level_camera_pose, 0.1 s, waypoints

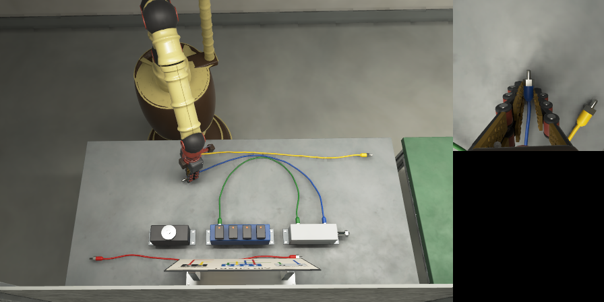R -180 1523 590, -13 99 -7, -53 -2 84, 16. Base. Camera 1546, -2 91 42, 100 2 0
R455881398487599493447498584016 B500500500

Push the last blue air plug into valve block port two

R455879397487599493446499584000 B500499500
